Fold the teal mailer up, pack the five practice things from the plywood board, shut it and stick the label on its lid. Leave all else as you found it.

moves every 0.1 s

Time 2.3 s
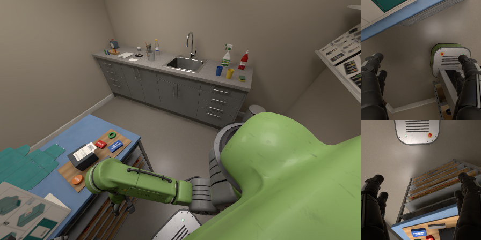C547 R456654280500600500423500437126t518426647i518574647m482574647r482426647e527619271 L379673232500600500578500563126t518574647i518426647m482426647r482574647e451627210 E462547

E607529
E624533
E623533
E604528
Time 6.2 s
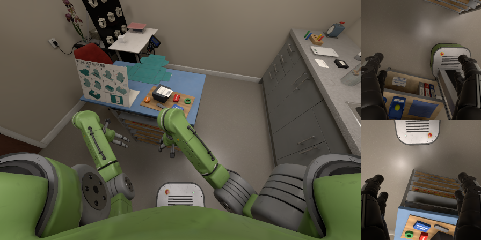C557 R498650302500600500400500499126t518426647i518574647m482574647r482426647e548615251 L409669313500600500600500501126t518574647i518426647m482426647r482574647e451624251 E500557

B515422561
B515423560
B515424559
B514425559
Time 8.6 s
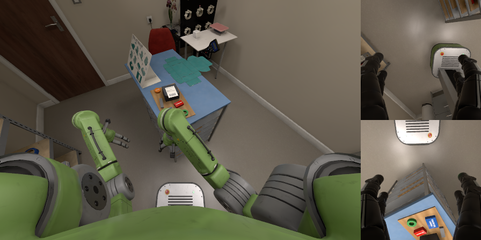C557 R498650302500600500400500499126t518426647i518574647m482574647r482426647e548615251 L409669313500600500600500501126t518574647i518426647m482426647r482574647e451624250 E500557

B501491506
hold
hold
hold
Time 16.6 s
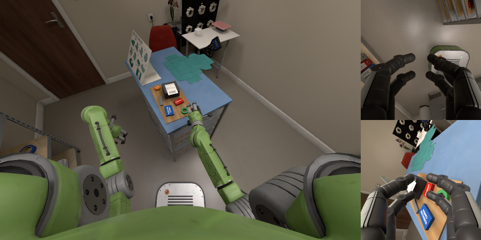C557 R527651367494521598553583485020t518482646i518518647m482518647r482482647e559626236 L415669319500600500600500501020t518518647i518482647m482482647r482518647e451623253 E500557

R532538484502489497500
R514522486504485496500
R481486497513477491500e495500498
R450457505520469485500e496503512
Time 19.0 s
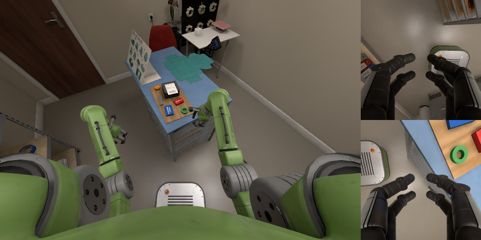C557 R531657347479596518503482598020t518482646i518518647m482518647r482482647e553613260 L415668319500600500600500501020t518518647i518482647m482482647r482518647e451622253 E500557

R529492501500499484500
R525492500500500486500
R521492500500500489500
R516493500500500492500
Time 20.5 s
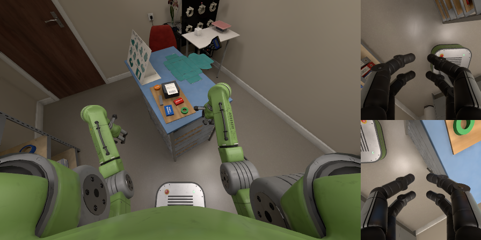C557 R544653347499598518499482598020t518482646i518518647m482518647r482482647e553611262 L415668319500600500600500492020t518518647i518482647m482482647r482518647e451622253 E500557

L505496506501519501500
L506495508501525501500
L506495509502529501500e500499504
L507494510502533501500e500498504
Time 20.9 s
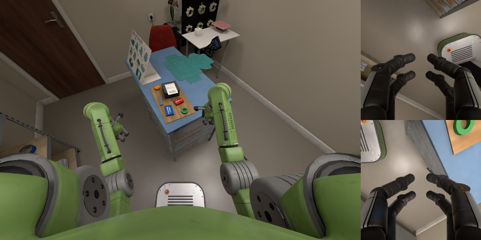C557 R544653347499598518499482598020t518482646i518518647m482518647r482482647e553611262 L418667323499600502590502457020t518518647i518482647m482482647r482518647e451623254 E500557

L508493511502537501500e500498505
L510493512502540502500e500500506
L511492513502543502500e500499506
L512492513502545503500e500499506
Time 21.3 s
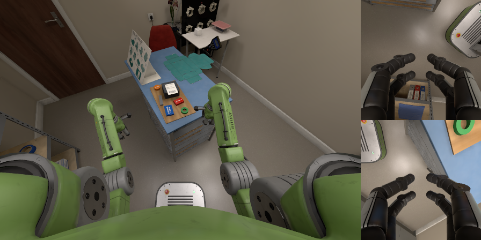C557 R544653347499598518499482598020t518482646i518518647m482518647r482482647e553611262 L422664329499600505552505415020t518518647i518482647m482482647r482518647e451622256 E500557

L512491513502547503500e500499506
L513491513502548503500e500499507
L514491514502549504500e501498506
L514491513502549504500
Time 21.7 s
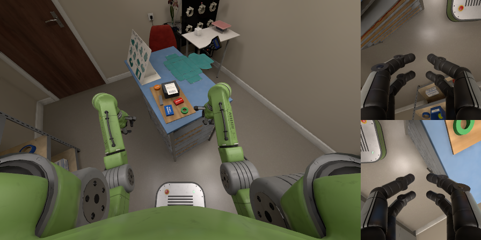C557 R544653347499598518499482598020t518482646i518518647m482518647r482482647e553611262 L427660335498600509486509401020t518518647i518482647m482482647r482518647e451621259 E500557

L514491513502548504500
L514491512502547504500e501501508
L515492511503545505500e502499505
L514492510503542505500e502498504
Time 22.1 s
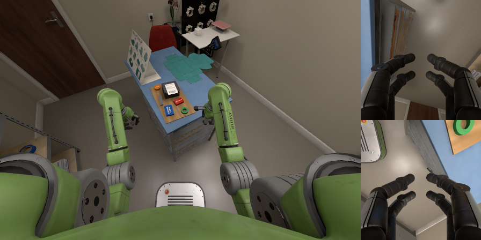C557 R544653347499598518499482598020t518482646i518518647m482518647r482482647e553611262 L433657340499599513428508431020t518518647i518482647m482482647r482518647e451621262 E500557

L513492509502539505500e502498505
L512492508502536505500e501498506
L512494507502532504500e502499505
L510494506502528504500e501499504
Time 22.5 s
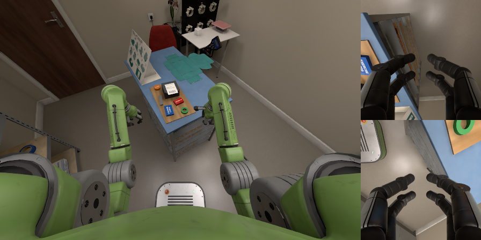C557 R544653347499598518499482598020t518482646i518518647m482518647r482482647e553611262 L437654344499599516404504473020t518518647i518482647m482482647r482518647e452620263 E500557

L508495505501523503500
L507496504501518503500
L505497502501513502500
L503498500501508501500
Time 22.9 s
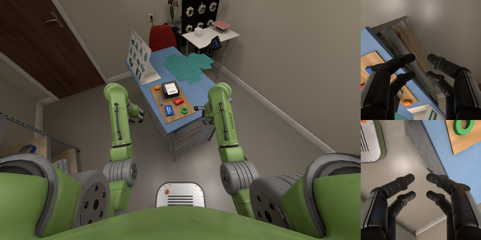C557 R544653347499598518499482598020t518482646i518518647m482518647r482482647e553611262 L440653346500598517400500497020t518518647i518482647m482482647r482518647e452620265 E500557

hold
L500499499
L500499499500500500500
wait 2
B501498501
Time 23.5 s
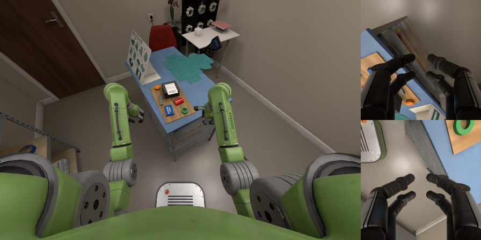C557 R544653347499598518499482598020t518482646i518518647m482518647r482482647e553611262 L440653346500598517400500499020t518518647i518482647m482482647r482518647e453621265 E500557

B502493503
R501500499 B503486506
B505480509
R504500499500500500500 B507474512
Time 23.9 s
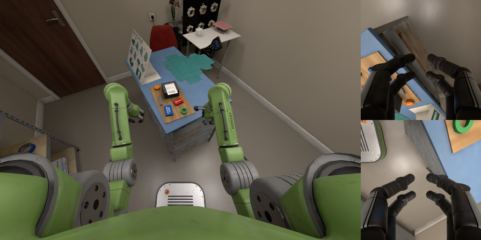C557 R545653347500598518499482598020t518482646i518518647m482518647r482482647e555611262 L441653346500598517400501499020t518518647i518482647m482482647r482518647e454621265 E500557

B509468515
B510461517
B512456520
B514452522
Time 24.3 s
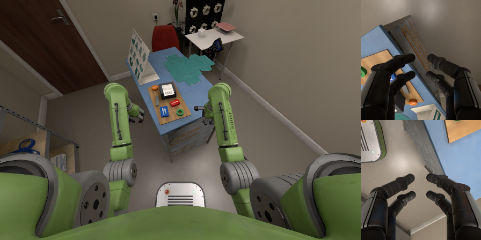C557 R544653347500598518499482598020t518482646i518518647m482518647r482482647e554611262 L440653346500598517400500499020t518518647i518482647m482482647r482518647e453621265 E500557

B515447524
B516442526
B517439528
R502500499 B519436530
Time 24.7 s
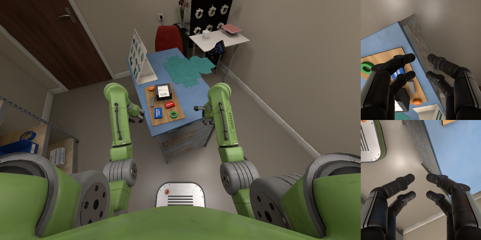C557 R544653347500598518499482598020t518482646i518518647m482518647r482482647e553611263 L440653346500598517400500499020t518518647i518482647m482482647r482518647e453621265 E500557

B519432531
B520430532
B520429532
B521428533
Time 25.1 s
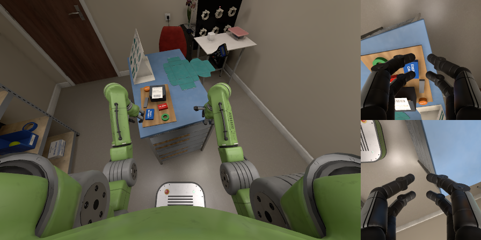C557 R544653347500598518499482598020t518482646i518518647m482518647r482482647e553611263 L440653346500598517400500499020t518518647i518482647m482482647r482518647e452621265 E500557

B521427533
B521427533
B521426533
B521428533
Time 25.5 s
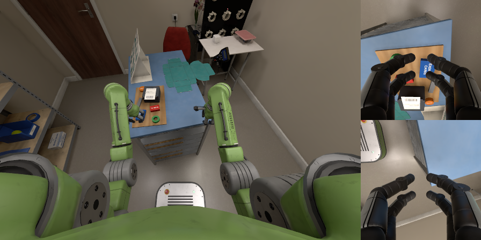C557 R544653347500598518499482598020t518482646i518518647m482518647r482482647e553611262 L440653346500598517400500499020t518518647i518482647m482482647r482518647e452621265 E500557

B521429533
B520433531
B518435530
B517438528
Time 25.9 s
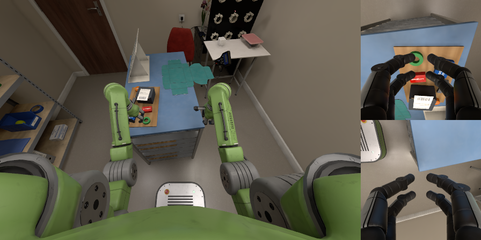C557 R543653347500598518499482598020t518482646i518518647m482518647r482482647e552611262 L440653346500598517400500499020t518518647i518482647m482482647r482518647e452621265 E500557

B516441527
B516446524
B514450523
B512455520
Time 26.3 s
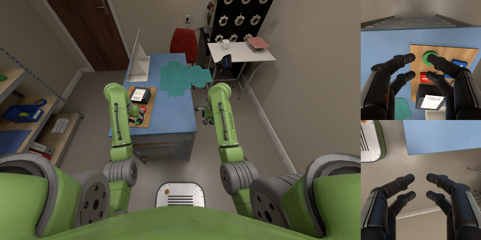C557 R543653347500598518499482598020t518482646i518518647m482518647r482482647e552611262 L440653346500598517400500499020t518518647i518482647m482482647r482518647e452621265 E500557

B510461518
B509467515
B508472513
B506478510
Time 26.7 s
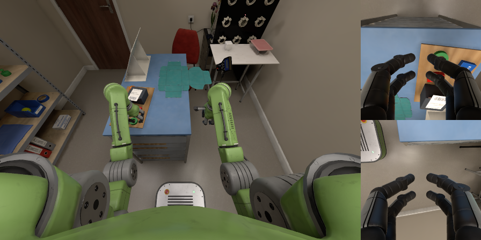C557 R543653347500598518499482598020t518482646i518518647m482518647r482482647e552611262 L439653346500598517400500499020t518518647i518482647m482482647r482518647e452621265 E500557

B504484507
B502491504
hold
hold
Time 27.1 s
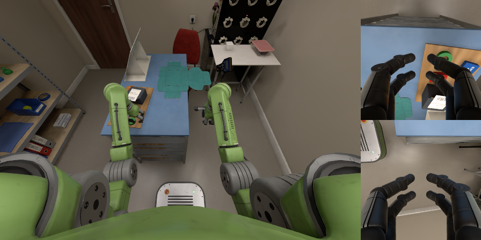C557 R543653347499598518499482598020t518482646i518518647m482518647r482482647e552611262 L439653346500598517400500499020t518518647i518482647m482482647r482518647e451621264 E500557

hold
hold
hold
hold
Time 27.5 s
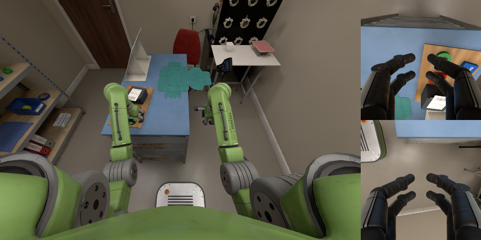C557 R544653347500598518499482598020t518482646i518518647m482518647r482482647e553611262 L440653346500598517400500499020t518518647i518482647m482482647r482518647e453621265 E500557

R500496519508501499500t500495500i500505500m500505500r500496500 L503489502502500500500
R498492538515502498500t500490500i500510500m500510500r500490500 L504479504504500500500
R497490549519502497500t500486500i500515500m500515500r500486500 L505474506505500500500
R497490550520503497500 L506475507505500500500
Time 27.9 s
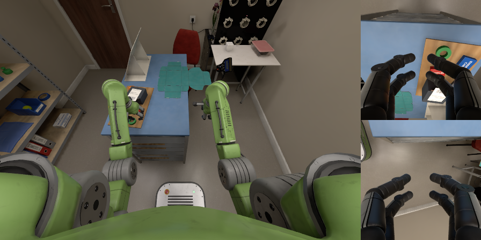C557 R543651360503595533500467595037t518473646i518526647m482526647r482474647e552613267 L441646348500598522400500499020t518518647i518482647m482482647r482518647e453618266 E500557

R497490550520503497500 L506475507505500500500
R498490550521502497500 L505474506505501500500
R498490550521502497500 L505474505505501500500
R497490550521502497500 L506474506505500500500
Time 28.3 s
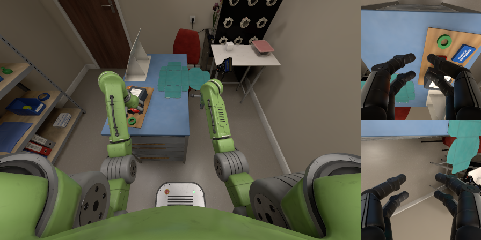C557 R542647382508583556502444583050t518467646i518533647m482533647r482468647e550617273 L443636351500596528400500499020t518518647i518482647m482482647r482518647e453615267 E500557

R497490550521503497500 L506474506505500500500
R497490550521503497500 L505476506505500500500
R497490550521502497500 L503484503
R497490549521502497500
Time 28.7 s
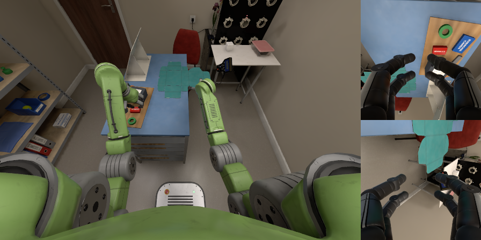C557 R541643403513564575502424565050t518467646i518533647m482533647r482467647e548619282 L445627353499594534400500499020t518518647i518482647m482482647r482518647e453611269 E500557

R497491550521502497500
R497491550521502497500 L500500499
R498491550521502497500
R498491546520502497500
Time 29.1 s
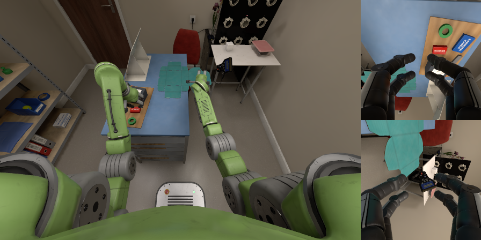C557 R540639424518541589501409542050t518467646i518533647m482533647r482467647e545619293 L445627354499594534400500499020t518518647i518482647m482482647r482518647e453611269 E500557

R498494529513501498500
R498496510
hold
hold
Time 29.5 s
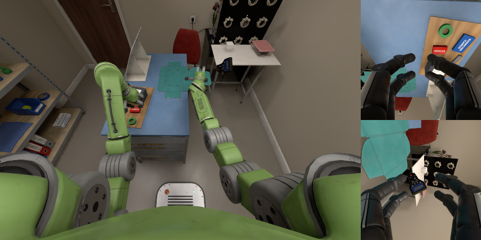C558 R539637432520531593499405531050t518467646i518533647m482533647r482467647e544618297 L445627353500594534400500499020t518518647i518482647m482482647r482518647e453611268 E500557

hold
R501500500
R500502500 L501501500
R500505500e500512502 L501505499e500507503
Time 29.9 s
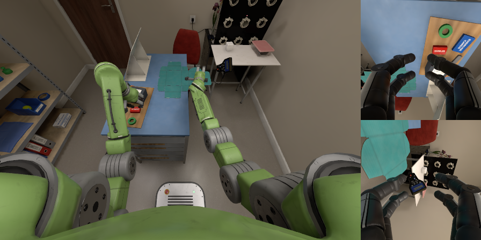C557 R539638432520530593499405531050t518467646i518533647m482533647r482467647e543618298 L445627353500594534400500499020t518518647i518482647m482482647r482518647e453611269 E500557

R500511499e500513502 L500511499e500514502
R501517498e500522501 L500518498e500519502
R501521498e500524501 L500522499e500522501
R501529498e500528501 L501529498e500528501
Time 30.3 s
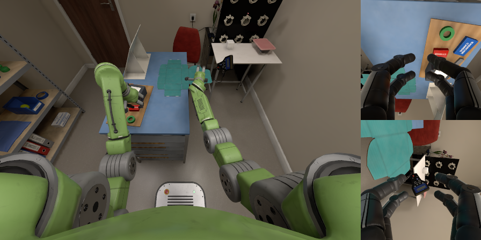C557 R539638432520530593499405531050t518467646i518533647m482533647r482467647e543620298 L445627353500594534400500499020t518518647i518482647m482482647r482518647e453612269 E500557

R500529499e500525502 L500528499e500528501
R500525499e500524502 L500525499e500525501
R500522499e500523502 L500523499e500523501
R501522499e500523502 L501523499e500523501
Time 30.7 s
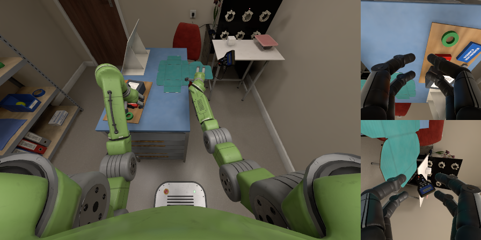C558 R539639432520530593500405531050t518467646i518533647m482533647r482467647e543620298 L445628353500594534400500499020t518518647i518482647m482482647r482518647e453613268 E500557

R501522499e500523502 L501522499e500524502
R501522499e500523502 L501522499e500524502
R500523499e500523501 L500524499e500524501
R500523499e500523501 L500524499e500524501
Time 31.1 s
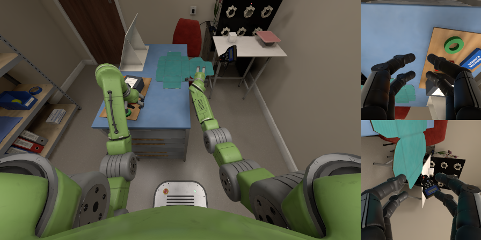C558 R539639432520530593500405531050t518467646i518533647m482533647r482467647e543620298 L445629353500594534400500499020t518518647i518482647m482482647r482518647e453613268 E500557

R500523499e500523501 L500523499e500524501
R500521499e500523501 L501521499e500523502
R501521499e500523501 L501521499e500522502
R501517499e500521501 L501518499e500520502
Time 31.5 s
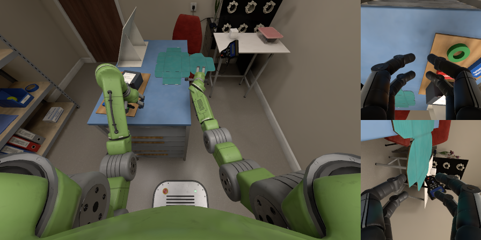C558 R539639432520530593499405531050t518467646i518533647m482533647r482467647e543620298 L445628354500594534400500499020t518518647i518482647m482482647r482518647e453612269 E500557

R501513499e500517501 L500513498e500516503
R500506499 L500506498
hold
hold
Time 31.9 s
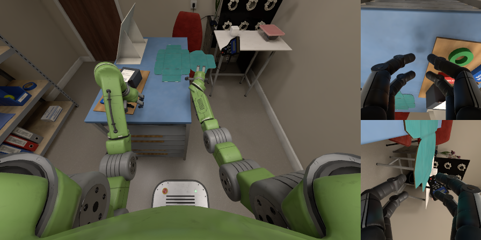C558 R539637432520530593499405531050t518467646i518533647m482533647r482467647e543620298 L445627353500594534400500499020t518518647i518482647m482482647r482518647e453612269 E500557

hold
hold
R503508510t500501500i500498500m500498500r500502500
R506516520t500502500i500497499m500497499r500503499
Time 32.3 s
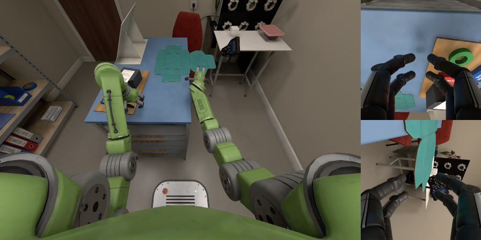C557 R540639434520530593500405531050t518467646i518533647m482533647r482468647e543620300 L445627353500594534400500499020t518518647i518482647m482482647r482518647e453612269 E500557

R507517526t500508499i500488498m500488498r500512498
R506512526500500501500t500504500i500495500m500495500r500505500
R506506525t500504500i500496500m500496500r500504500
R506501522t500504501i500497501m500497501r500503501
